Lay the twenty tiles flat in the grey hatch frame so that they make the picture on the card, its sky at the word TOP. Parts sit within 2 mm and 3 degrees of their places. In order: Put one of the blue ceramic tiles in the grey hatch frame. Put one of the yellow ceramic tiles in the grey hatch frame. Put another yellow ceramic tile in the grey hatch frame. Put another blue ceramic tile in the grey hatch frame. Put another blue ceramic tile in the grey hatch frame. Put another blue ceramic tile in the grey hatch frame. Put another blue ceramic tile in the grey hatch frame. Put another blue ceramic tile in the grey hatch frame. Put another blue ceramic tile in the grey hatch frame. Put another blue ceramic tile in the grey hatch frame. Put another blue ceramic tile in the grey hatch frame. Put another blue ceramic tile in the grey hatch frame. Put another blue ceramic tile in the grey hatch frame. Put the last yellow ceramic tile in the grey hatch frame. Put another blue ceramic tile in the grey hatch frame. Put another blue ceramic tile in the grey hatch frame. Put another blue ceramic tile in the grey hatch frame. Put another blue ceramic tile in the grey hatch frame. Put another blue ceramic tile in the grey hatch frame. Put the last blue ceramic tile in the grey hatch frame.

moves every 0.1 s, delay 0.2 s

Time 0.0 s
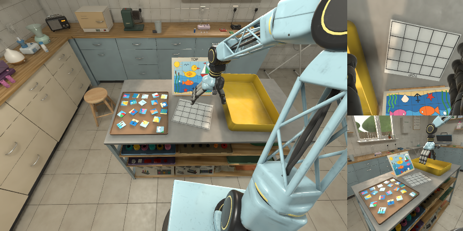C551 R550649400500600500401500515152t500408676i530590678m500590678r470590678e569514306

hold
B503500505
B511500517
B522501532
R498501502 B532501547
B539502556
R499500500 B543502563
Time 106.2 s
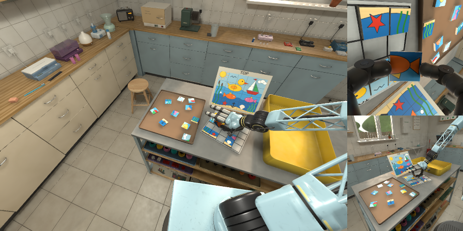C551 R573690386453573550437433539041t500467658i530616664m500532661r470616664e645550289

R504490503499499500500e448468523
R502493503499499501500e467482514
R501498501498499501500e484494509
R501501500497499501500e491498507
R500500500497499501500e493499506
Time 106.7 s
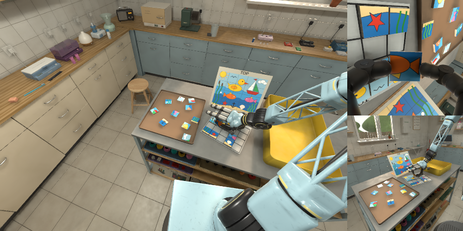C551 R575688387451574547438433541041t500467658i530616664m500532661r470616664e621534303

R500501500497498501500e492499507
R501502500494497501500
R501504501489496502500
R501505502485495500500e474499525
R501506502483495498500e476501525
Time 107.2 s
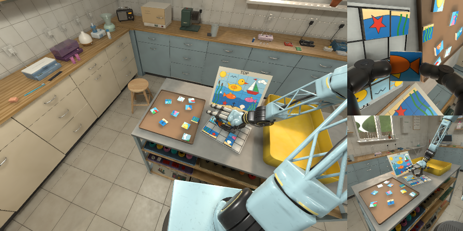C551 R575688387448575540438434543041t500467658i530616664m500532661r470616664e615533308

R501507501482496495500e474502525
R500509501481496491500e470502526
R500510501481496488500e467503527
R500510501482497484500e463503527
R499510501484497482500e461502525
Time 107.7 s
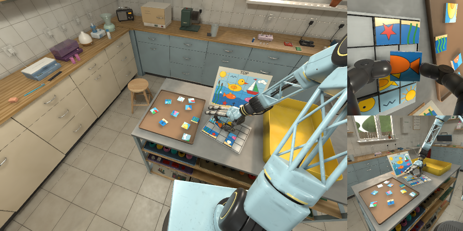C551 R575692387450586511432453555041t500467658i530616664m500532661r470616664e602533320

R498508502488498483500e458501522
R499507501492499485500e459501518
R499505500495499488500e466501514
R499506501497499492500e476502511
R500510501498499496500
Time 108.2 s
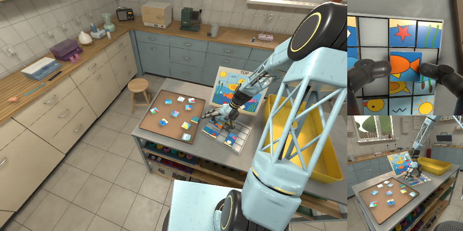C551 R576697386475596486421488561041t500467658i530616664m500532661r470616664e583534332

R500513500
R500512499
R499508499
R499503500
hold
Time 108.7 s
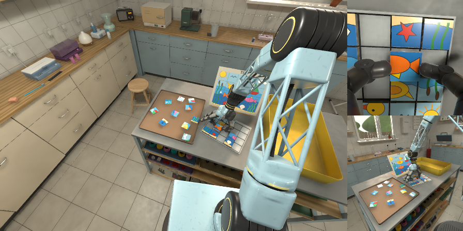C551 R576702386482597483420496560041t500467658i530616664m500532661r470616664e578537338

R500500500
hold
R500502500501500500500
R500505500501500499500
R500508500501501499500
R500507499
